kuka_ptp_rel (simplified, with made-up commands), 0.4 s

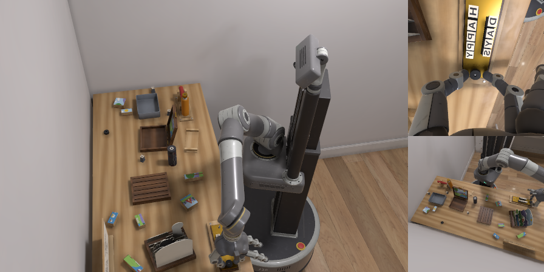R joints -51 42 49 72 -59 94 -132, 175 627 49, 0 0 -100, -92 -38 0, 30, tips 0 -28 176, 30 124 157, 0 25 178, -30 124 157. Torso joints 514. Base. Camera 175 1389 1433, 9 -70 -71, -99 -14 1

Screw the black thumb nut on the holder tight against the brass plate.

PTP_REL {A1 0.13, A2 -0.13, A3 0.03, A4 0.15, A5 0.09, A6 -0.04, A7 -0.03}
GRIP(20.7)
SET_thumb({thumb_x 0.0, thumb_y 4.2, thumb_z 0.0})
SET_middle({middle_x 0.0, middle_y -4.4, middle_z -0.1})
